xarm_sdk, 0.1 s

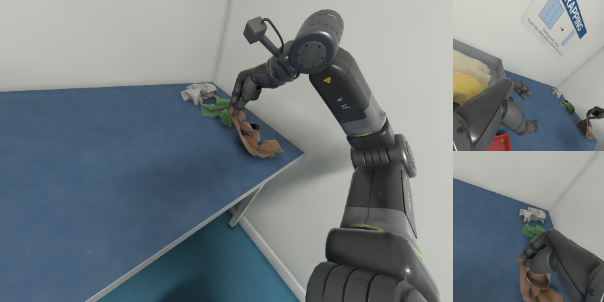R 511 -373 918, 7 16 -98, 92 -39 0, 0, tips 14 38 125, 24 47 125, 6 50 126, -10 43 56, -22 41 51. L 566 239 951, -7 -96 -26, -100 7 0, 56, tips 15 -12 124, 24 -83 125, 6 -82 125, -10 -40 66, -21 -39 60. Base. Head -42 26. Camera 254 -61 1117, 45 -60 -66, -62 -74 25
right.set_servo_cartesian([510.8, -373.2, 917.9, 179.9, -10.3, 67.2])
right.set_gripper_position(0)
right.move_thumb(13.6, 38.3, 125.5)
right.move_index(23.9, 47.4, 124.8)
right.move_middle(6.0, 50.4, 125.9)
right.move_ring(-10.0, 43.2, 55.9)
right.move_little(-21.7, 41.5, 51.2)
left.set_servo_cartesian([565.6, 238.9, 951.3, -179.4, -75.1, -94.8])
left.set_gripper_position(492)
left.move_thumb(15.3, -11.7, 124.4)
left.move_index(23.6, -82.6, 125.1)
left.move_middle(6.1, -82.0, 125.3)
left.move_ring(-10.0, -40.2, 66.4)
left.move_little(-20.9, -39.4, 59.9)
base.move(0.0, 0.0, 0.0)
head.move(-41.9, 26.0)

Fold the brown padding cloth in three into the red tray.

right.set_servo_cartesian([517.7, -350.7, 957.3, 179.9, -18.2, 70.2])
right.move_thumb(19.7, 77.7, 105.6)
right.move_index(17.8, 31.0, 116.5)
right.move_middle(4.4, 32.4, 115.2)
right.move_ring(-10.2, 43.5, 55.6)
right.move_little(-21.3, 41.5, 51.2)
left.set_servo_cartesian([565.9, 238.9, 950.9, -179.5, -75.1, -94.7])
left.set_gripper_position(493)
left.move_thumb(15.4, -11.6, 124.4)
left.move_index(24.3, -82.6, 125.0)
left.move_middle(6.0, -82.2, 125.3)
left.move_ring(-10.0, -40.0, 66.8)
left.move_little(-20.7, -39.5, 60.0)
base.move(0.1, 0.2, 0.0)
